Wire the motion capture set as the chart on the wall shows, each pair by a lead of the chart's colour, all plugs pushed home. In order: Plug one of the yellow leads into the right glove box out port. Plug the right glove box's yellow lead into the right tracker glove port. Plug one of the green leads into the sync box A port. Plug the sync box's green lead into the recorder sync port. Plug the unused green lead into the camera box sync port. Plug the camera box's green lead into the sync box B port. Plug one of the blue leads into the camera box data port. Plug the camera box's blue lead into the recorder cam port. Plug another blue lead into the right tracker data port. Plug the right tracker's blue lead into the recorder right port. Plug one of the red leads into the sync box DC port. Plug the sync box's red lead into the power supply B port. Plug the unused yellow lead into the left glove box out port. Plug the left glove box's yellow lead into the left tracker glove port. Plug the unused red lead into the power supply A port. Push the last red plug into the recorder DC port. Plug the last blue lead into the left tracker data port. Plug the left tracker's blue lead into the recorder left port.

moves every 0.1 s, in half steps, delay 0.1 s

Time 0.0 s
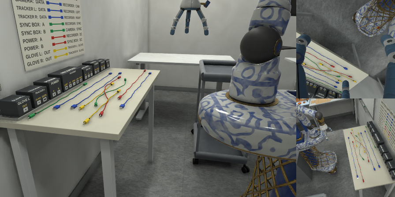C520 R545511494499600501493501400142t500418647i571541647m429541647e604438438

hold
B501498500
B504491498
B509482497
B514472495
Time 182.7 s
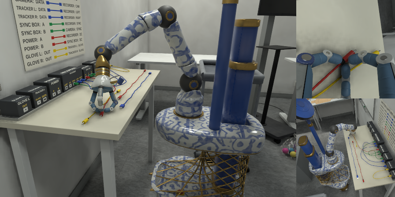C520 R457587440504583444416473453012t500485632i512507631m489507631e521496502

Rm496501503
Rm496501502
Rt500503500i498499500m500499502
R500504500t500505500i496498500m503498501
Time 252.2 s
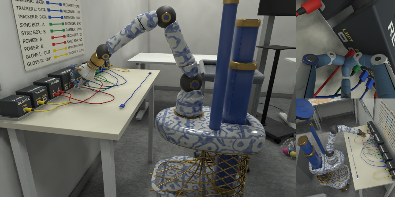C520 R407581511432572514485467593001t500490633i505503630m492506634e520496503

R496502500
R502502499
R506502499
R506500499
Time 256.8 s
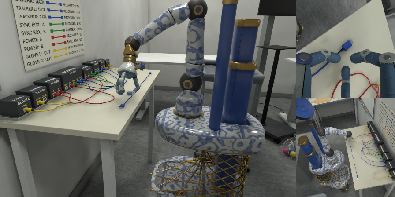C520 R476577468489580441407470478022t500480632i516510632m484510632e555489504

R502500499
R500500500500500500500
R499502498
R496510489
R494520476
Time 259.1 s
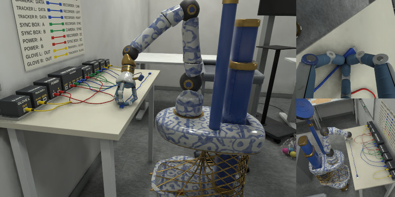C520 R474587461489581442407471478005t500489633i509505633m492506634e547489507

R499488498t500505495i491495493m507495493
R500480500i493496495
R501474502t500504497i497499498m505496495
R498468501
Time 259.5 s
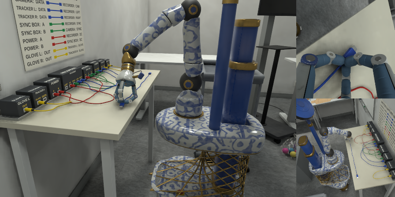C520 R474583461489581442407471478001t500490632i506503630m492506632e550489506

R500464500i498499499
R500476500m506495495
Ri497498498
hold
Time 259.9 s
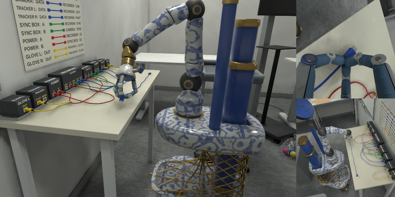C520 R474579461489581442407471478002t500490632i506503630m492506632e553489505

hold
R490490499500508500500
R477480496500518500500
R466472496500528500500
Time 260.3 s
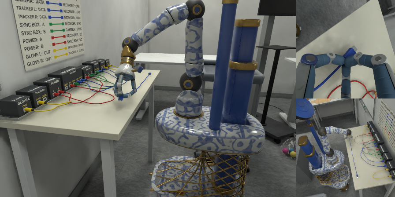C520 R472577461486581442406471483001t500490632i506503630m492506632e553489505

R456466494498534501500
R451466495498536501500
R451472495498538501500
R453482494498540501500
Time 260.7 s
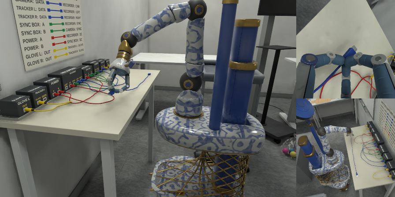C520 R462570460472580447404472507001t500490632i506503630m492506632e554489504

R453486494498540501500t500505497i496498498m507495495
R453490494500538500500t500506496i495498497m508494494
R453492494501538502500t500507496i494497496m509494493
R456494494499540503500
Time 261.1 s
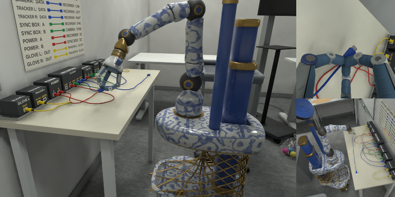C520 R453568459461580455409472530001t500490632i506503630m492506633e553489504

R456496494499540503500
R454498495498538501500
R453500494499538503500
R455500493499540503500
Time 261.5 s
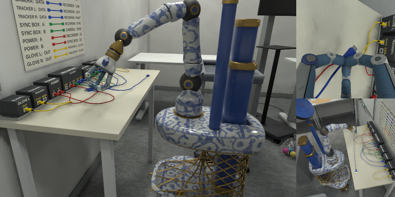C520 R443568458450580467421472554001t500490632i505503630m492506633e548489505

R453500494499540503500
R451502495499540503500
R451504495499540503500
R451506495499540503500
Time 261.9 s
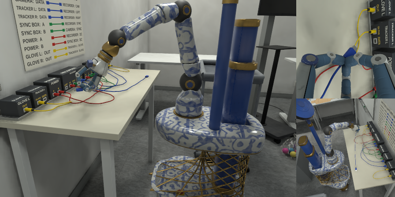C520 R433568457442579481439473574001t500490632i505503630m492506633e538490506

R450510496500540504500
R448516497500538504500
R445522496502538504500
R444532499501538502500
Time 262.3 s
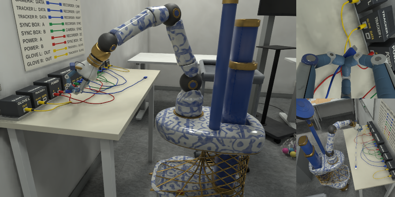C520 R421572456438579500465473589001t500490632i505503630m492506633e523496501

R446538498499536503500
R456534499499530503500
R470524498502520504500
R484514500503510501500
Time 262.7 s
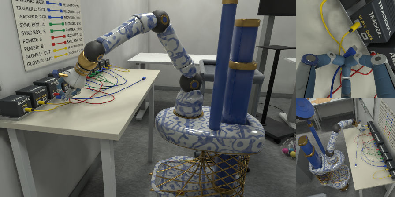C520 R413578455439578512483473595001t500490632i505503630m492506633e513501496

R496504500501504502500t500506496i495497497m508494494
Rt500505497i496498498m506495495
hold
hold
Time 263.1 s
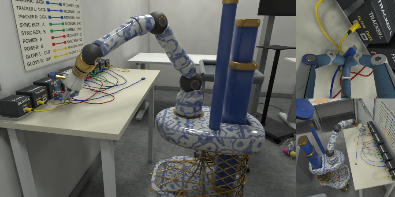C520 R411579455439578514486472595001t500490633i505503630m492506633e511503494

R485504506499502498500m507495495
R471506509496504497500
R464508513495504498500
R467506511496504500500
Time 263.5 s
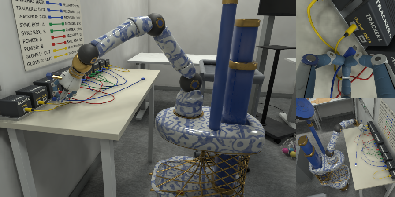C520 R407580457440579514488474596001t500490633i506503630m492506633e509504494

R471506509496502500500
R477508508
R481504508
R485504506
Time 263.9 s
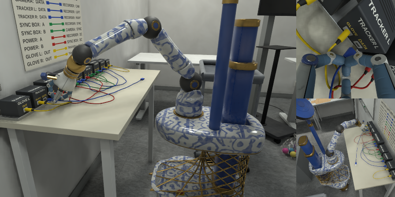C520 R402582458440579513489476597001t500490633i506503630m492506633e505507494

R489504506
R491504505
R493502504
R490500503
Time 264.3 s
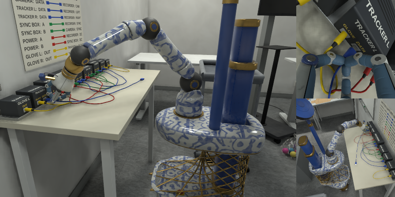C520 R400583459440579513489476597001t500490633i505503630m492506633e503509494

R490498503501502506500t500506496i494497497m508494493
R489498501501502511500t500507495i494497496m509494492
R489498501502500512500i493497496m510493492
R488500502502500512500
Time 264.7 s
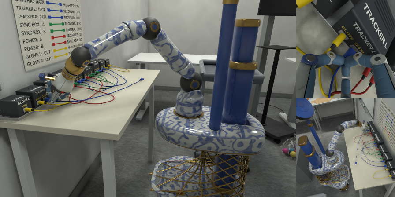C520 R399582459437576513491475596001t500490633i505502630m492505633e503509493

R486500503
R487500505501500506500
R487500505
R487500505
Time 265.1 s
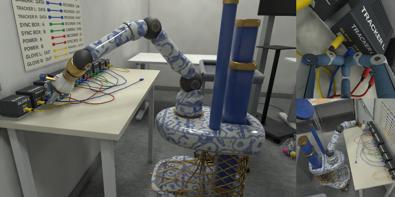C520 R398582459433573514491474596001t500490633i505502630m492505633e504508492

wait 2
R490502503
R496502502
R503502501
R507500501
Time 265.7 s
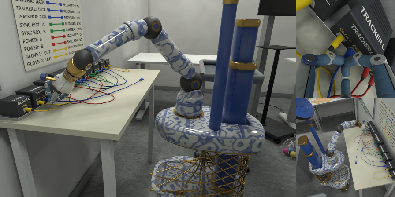C520 R398582459433572514492474596001t500490633i505502630m492505633e505508492

R507500501
Rt500506496i496498497m507495494
Ri495498496m508494493
Rt500507496i494497496m509494493
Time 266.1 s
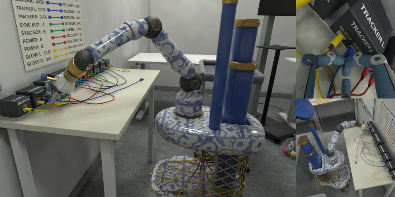C520 R398582460432572514492474596001t500490633i505503631m493506633e505507492

Rt500507495m509493492
Rt500503497i497499498m505496495
Rt500496499i505503500m497500497
Rt500491500i510506502m491503499
Rt500490500i511507502m491504500
Rt500491501i508505502
Rt500494501
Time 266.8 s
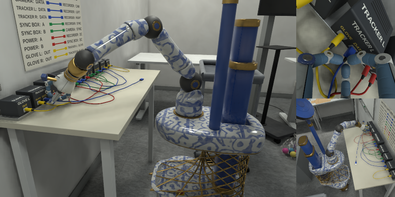C520 R399582460432572514492474596014t500484632i513507632m487508632e506507492

Rt500495501
hold
R503498496
R507492496
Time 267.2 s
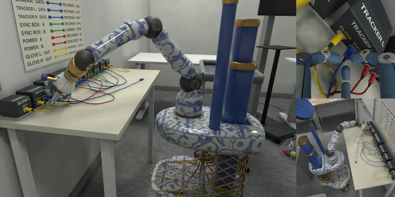C520 R399582460433572514492474596023t500480632i516509633m484510633e506507492

R515478494
R527464495500502500500t500498502
R543458499500514500500
R555460509499524498500t500502500
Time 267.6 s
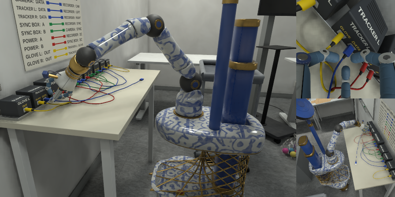C520 R402578459432572514492474596024t500478633i517509633m484510633e508505492

R567472534501530497500t500503499
R571484564500534496500
R571492580500532496500
R571496584502532495500
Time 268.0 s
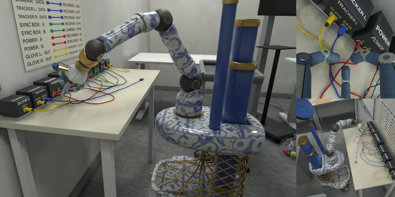C520 R416572468438573528513474596023t500480633i517509633m484510633e521498494

R571498584502530495500
R569500585500530496500
R569500588500530496500
R566500587499530494500
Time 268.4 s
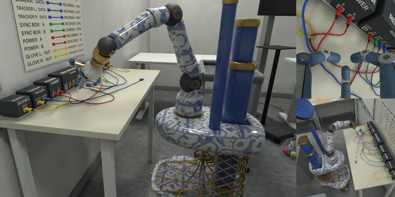C520 R429572483446575538529474592022t500480633i517509633m484510633e529494498

R568502586499530494500
R568502586499528494500
R567502589499528494500
R567502589500528496500
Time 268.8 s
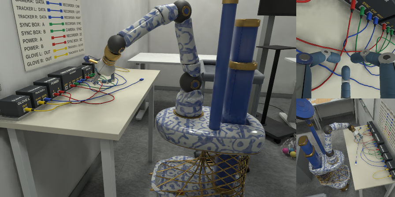C520 R443572501456577547546474585022t500480633i517509633m484510633e539490502

R567502589500530496500
R569502588499530494500
R566504587499528494500
R566504587498528496500
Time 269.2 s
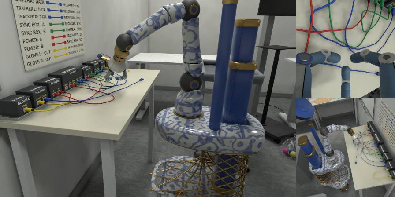C520 R459572522470578555563473573022t500480633i517509633m484510633e551489507

R566504587498528496500
R567506584498528496500
R567508584497528495500
R567508584497528495500
